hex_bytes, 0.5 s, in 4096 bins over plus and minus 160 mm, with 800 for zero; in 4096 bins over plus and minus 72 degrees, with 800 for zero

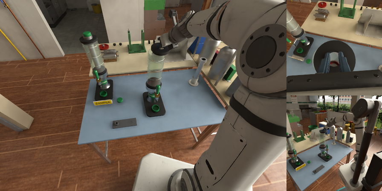R 98 320 627, -33 69 65, 88 -2 48, 21. Base. Camera 1544, 0 76 65, 100 0 0

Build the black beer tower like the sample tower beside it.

8257798357FD845800B2C800800800
